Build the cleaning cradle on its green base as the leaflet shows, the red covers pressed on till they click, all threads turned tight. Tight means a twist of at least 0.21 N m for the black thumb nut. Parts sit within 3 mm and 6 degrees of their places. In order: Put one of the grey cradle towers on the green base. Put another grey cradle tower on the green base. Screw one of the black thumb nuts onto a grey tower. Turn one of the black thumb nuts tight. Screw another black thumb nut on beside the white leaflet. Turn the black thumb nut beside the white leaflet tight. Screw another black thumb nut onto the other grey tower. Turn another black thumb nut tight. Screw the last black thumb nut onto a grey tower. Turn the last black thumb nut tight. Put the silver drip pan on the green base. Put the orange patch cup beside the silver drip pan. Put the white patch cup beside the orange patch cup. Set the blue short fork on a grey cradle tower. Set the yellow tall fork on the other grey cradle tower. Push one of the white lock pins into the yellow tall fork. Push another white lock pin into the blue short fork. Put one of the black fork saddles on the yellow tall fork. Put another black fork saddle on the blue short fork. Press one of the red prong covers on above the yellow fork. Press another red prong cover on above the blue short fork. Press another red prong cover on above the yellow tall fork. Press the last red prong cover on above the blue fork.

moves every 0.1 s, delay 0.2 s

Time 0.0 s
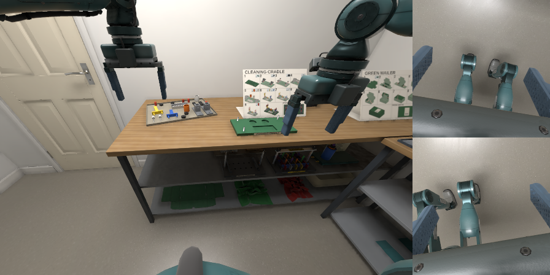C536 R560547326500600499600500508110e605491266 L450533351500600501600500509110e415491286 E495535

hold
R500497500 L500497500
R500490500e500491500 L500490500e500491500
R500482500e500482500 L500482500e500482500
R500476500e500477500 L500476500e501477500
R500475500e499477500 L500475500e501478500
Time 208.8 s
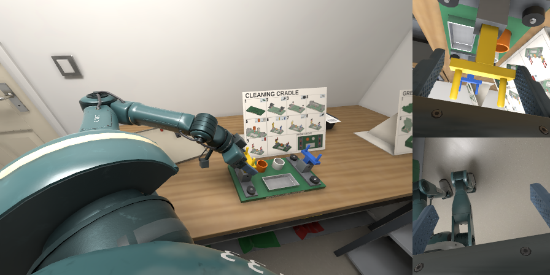C538 R605539219500600500564500423110e583496148 L533586334569571512483499599083e421543344 E549537

L468474516498490506500
L455487526497485508500
L447501534497482510500e466496471
L444510539495480512500e471500473
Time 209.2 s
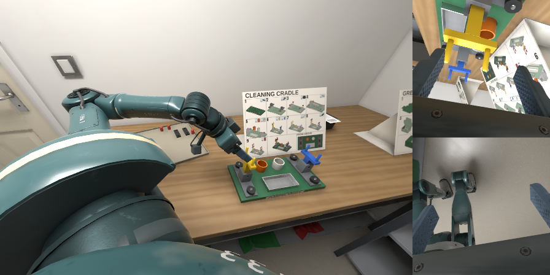C538 R605539219499600500564500423110e583496148 L524575339564575517474500597083e416540340 E549537

L444513540494478512460
L445514538493477512460
L444516536492476512460
L442516532490475511460
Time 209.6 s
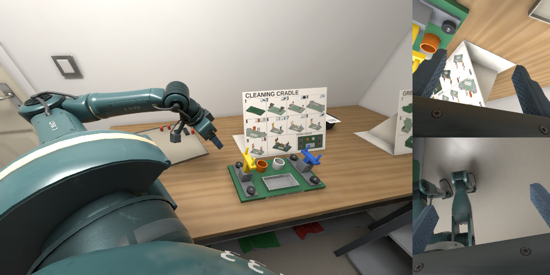C538 R605539219500600500564500423110e583496148 L500578355544585528446500584074e403539328 E549537

L440516528489474511500e490498486
L437516520488474510500e491499485
L436516513487474509500
L435515504486473508500
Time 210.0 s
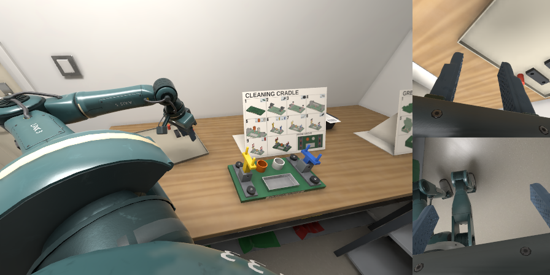C538 R605539219499600500564500423110e583496148 L476585367520595525420501560038e398537321 E549537

L436515496486474507500
L438515489486475505500e489494476
L439514483486475503500e489495473
L440513479486476502500e489496471
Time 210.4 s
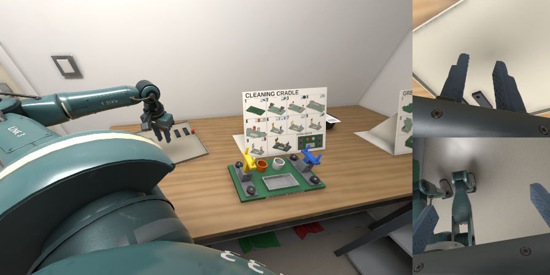C538 R605539219499600500564500423110e583496148 L448592368503600509403501525030e393535313 E549537

L441513477486476501500
L443514476487478499500
L444515477488479498500e494498476
L446516480489481498500e496502483
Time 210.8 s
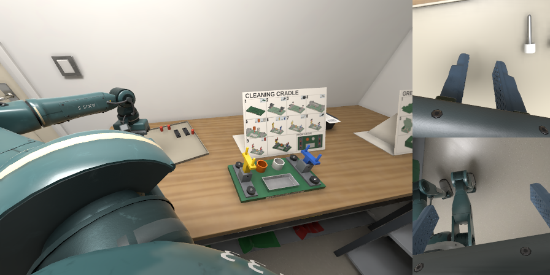C538 R605539219500600500564500423110e583496148 L423598359502599489401501490030e389533301 E549537

L452517485491484498500e498503492
L464518492493489499500e499505498
L477516497496493499500e500505503
L489510499498497499500
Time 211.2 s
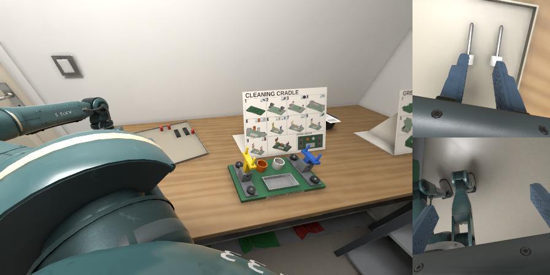C538 R605539219499600500564500423110e583496148 L402605352510596476407501464030e387533293 E549537

L496504500499499500500
hold
L501500500
hold
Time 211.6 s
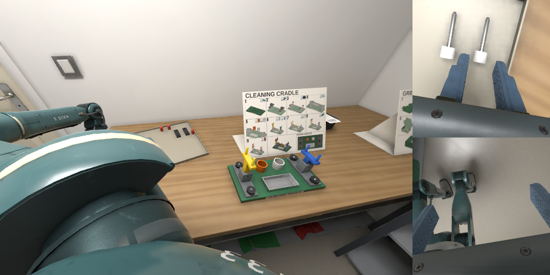C538 R605539219499600500564500423110e583496148 L398608351512596473408501460030e387534294 E549537

L500501500
L500506500500499500500
L501511500
L501513500
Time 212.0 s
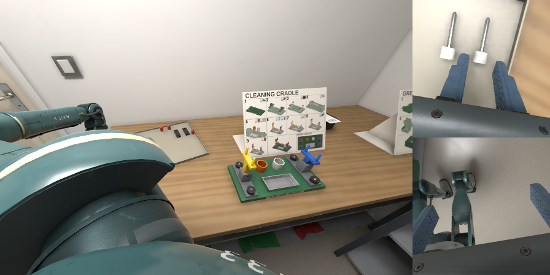C538 R605539219500600500564500423110e583496148 L398609351512596473408500460030e387534294 E549537

L500510500
L500507500
L500504500500499500470
L500502500
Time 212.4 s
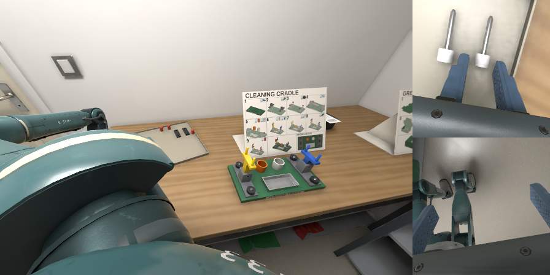C538 R605539219500600500564500423110e583496148 L398613351512596473409500459030e387535295 E549537

L500501500500500500500
hold
hold
hold
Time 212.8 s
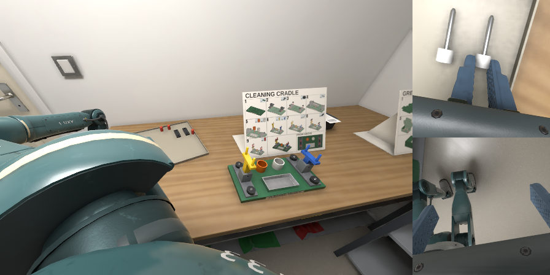C538 R605539219500600500564500423110e583496148 L398614351513596473409500459016e387536296 E549537

L500498500
L502487499500502500500
L507476498500506500500e499495493
L524473494500515500500
L543476490499524499500
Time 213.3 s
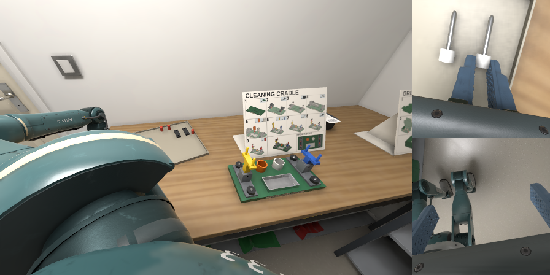C538 R605539219500600500564500423110e583496148 L399611351512596473408500461015e387535295 E549537

L555483489498532500500
L560489491498536500500e506499523
L560493492498538499500e509504531
L559494492498540499500e513506538
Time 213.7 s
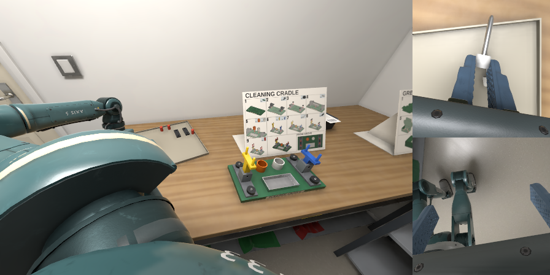C538 R605539219500600500564500423110e583496148 L417602347500595470400500498015e387531296 E549537

L560495492498542500500e517507544
L561496492498544500500e522510549
L560497490498545501500e530512553
L559496489498546501500e539514555
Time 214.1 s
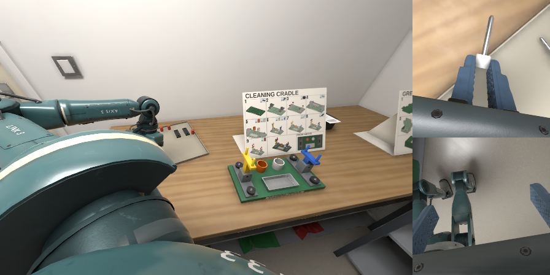C538 R605540219500600500564500423110e583496148 L442599344482595473416500555015e392533311 E549537

L559496486499547501500
L559496484499547501500
L558496481499547501500
L558496479499547502500
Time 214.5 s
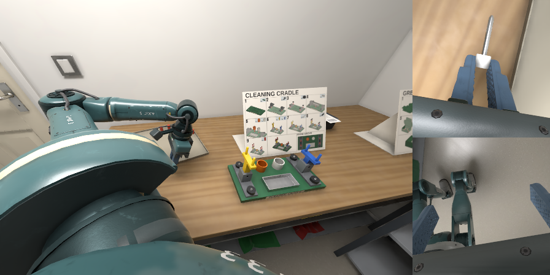C538 R605539219500600500564500423110e583496148 L467597339466594489470500595015e408539334 E549537

L559496476500546501500e579512535
L559497474500545501500e584498526
L558496472500543501500e585481517
L557497471500542501500e586469504
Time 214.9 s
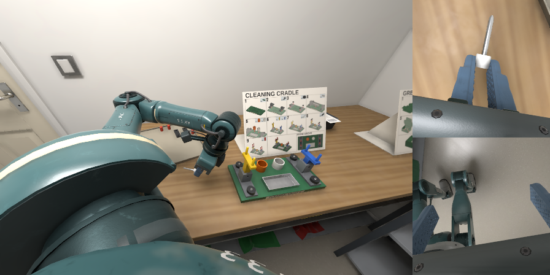C538 R605539219500600500564500423110e583496148 L492595329465593514537500593015e438546352 E549537

L559498470501540500500e583461494
L559500472501538500500e576459484
L556506478500533500500e563469478
L552511484500528500500e548487481
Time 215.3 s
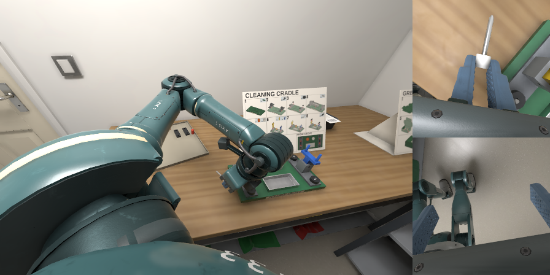C538 R605539219500600500564500423110e583495148 L516594317477591534583500556015e475535354 E549537

L537516495500521500500e526502490
L521519503499515499500
L508513505499507499500
L502505502500502499500
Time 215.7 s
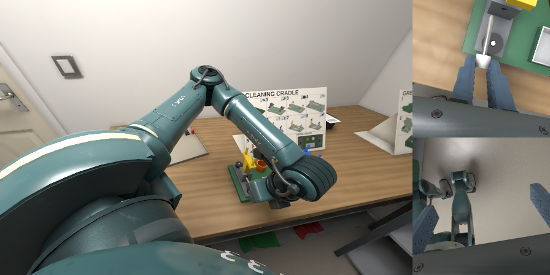C538 R605539219499600500564500423110e583495148 L534599312490591541598501521015e496527347 E549537

hold
L500500500500500500500
hold
hold
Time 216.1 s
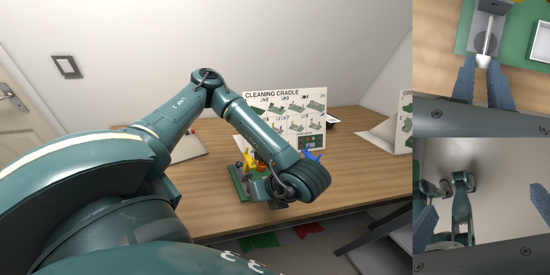C538 R605539219500600500564500423110e583495148 L536601313493591541599500517015e496529347 E549537

hold
L500501502
L499502504
L499502506
L499502506
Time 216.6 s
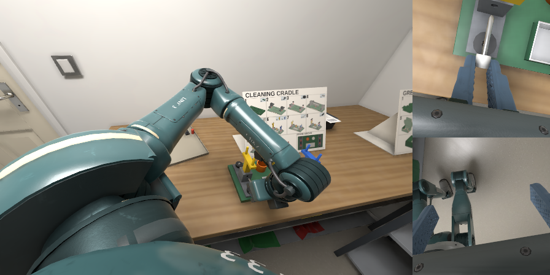C538 R605539219500600500564500423110e583495148 L536602314492591541599501517015e495529347 E549537

L499501506
L499500505
L499500505
L499500506
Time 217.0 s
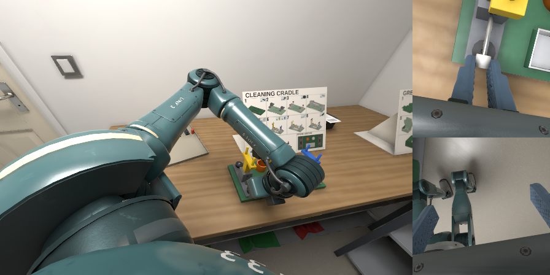C538 R605539219500600500564500423110e583495148 L535602316492591541599501517015e493529348 E549537

L499500506
L499500506
L499500506
L499500506
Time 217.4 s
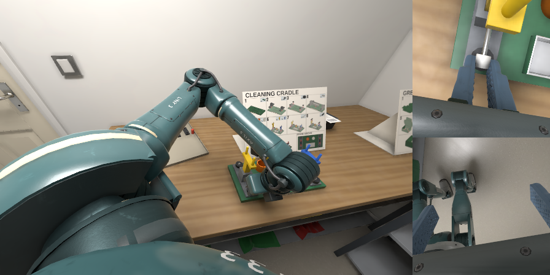C538 R605539219500600500564500423110e583495148 L535602319493591541599501517015e491529349 E549537

L499500506
L499500506
L499500506
L499500506
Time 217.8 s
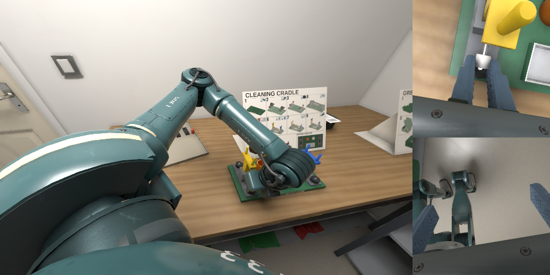C538 R605539219500600500564500423110e583495148 L534602321492591541599501517015e489529350 E549537

L499500506
L499500506
L499500505
L499500505
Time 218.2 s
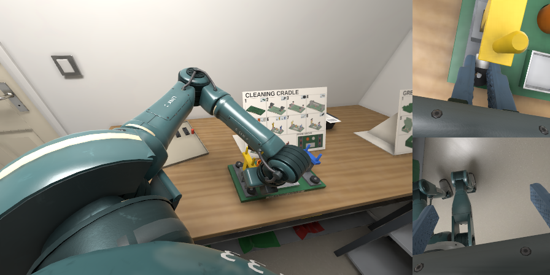C538 R605539219500600500564500423110e583495148 L534602324492591541599501517015e487529351 E549537

L499500506
L499500506
L499500506
L499500505
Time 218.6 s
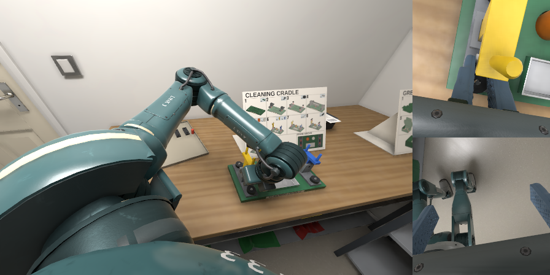C538 R605539219500600500564500423110e583495148 L534602326492591541599501517015e485529351 E549537

L500500504500500500500
L500500500
hold
hold
hold
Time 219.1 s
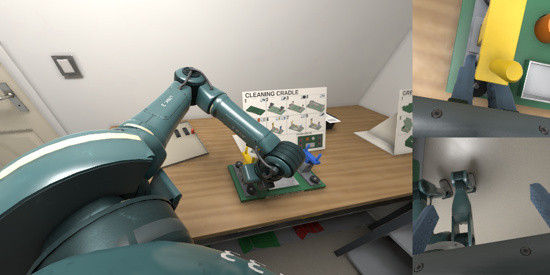C538 R605539219500600500564500423110e583495148 L533602327492591542599501517015e484529352 E549537

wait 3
L501500500498500500500
L501501501
L500501503
L500501504
hold
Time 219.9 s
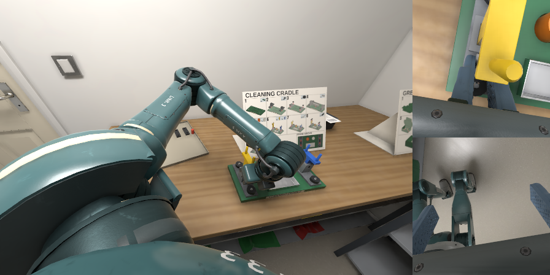C538 R605539219500600500564500423110e583495148 L534602327492591541599501517015e484529352 E549537

L500500500
hold
hold
hold
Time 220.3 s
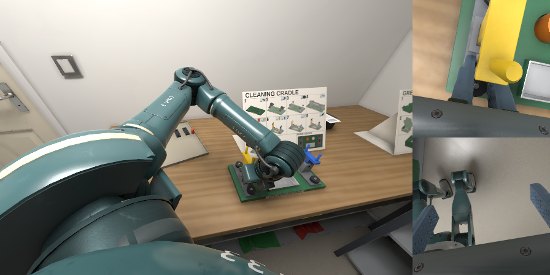C538 R605539219500600500564500423110e583495148 L533602327492591541599501517015e484529352 E549537

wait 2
L500501501
L501501501498499499500
hold
L500501503
L500501505498500500500
hold
L500501500500500500500
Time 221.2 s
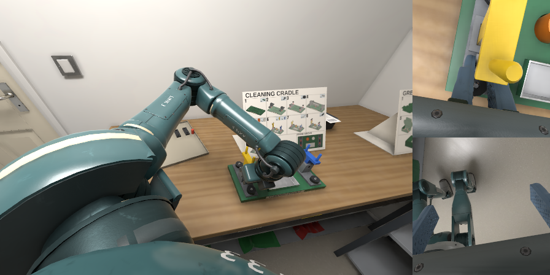C538 R605539219500600500564500423110e583495148 L534602327492591540599501517015e484529352 E549537

L500501500499500500500
hold
hold
hold
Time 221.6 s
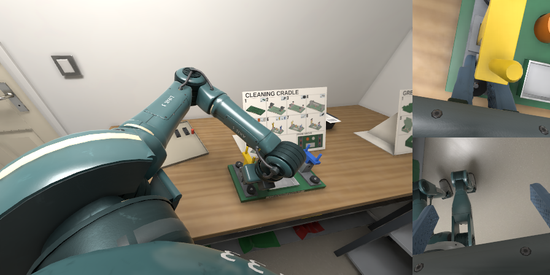C538 R605539219499600500564500423110e583495148 L534602327492591541599501517015e484529352 E549537

hold
L500501501
L500501501497499499500
L500502501
L499502503
L499502504
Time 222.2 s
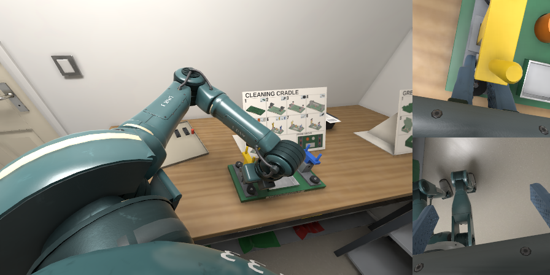C538 R605539219500600500564500423110e583496148 L534602327493591540598500518015e484529352 E549537

L500500501500500500500
L500501500499500500500
hold
hold
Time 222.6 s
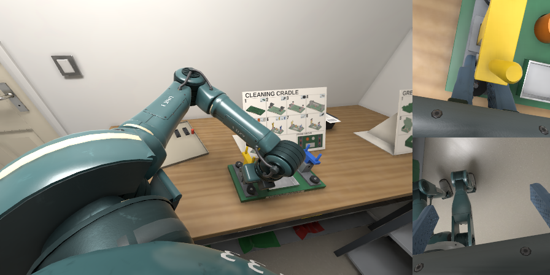C538 R605539219500600500564500423110e583495148 L534602327492591541599500517015e484529352 E549537

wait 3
L499502501498500500500
hold
L499503502
L499503505
L498503506
L500501499499500500500
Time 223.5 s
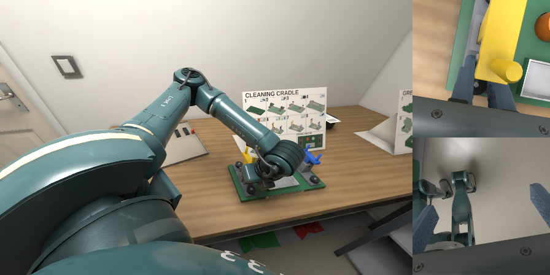C538 R605539219500600500564500423110e583496148 L534602327493591540599500517015e484530352 E549537

L500502498
hold
hold
hold
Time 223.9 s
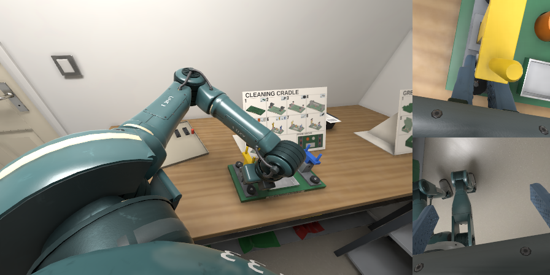C538 R605539219500600500564500423110e583496148 L534602326493591540599500517015e484530352 E549537

hold
L499503500497499500500
hold
L498503501
L498503504
L498503505
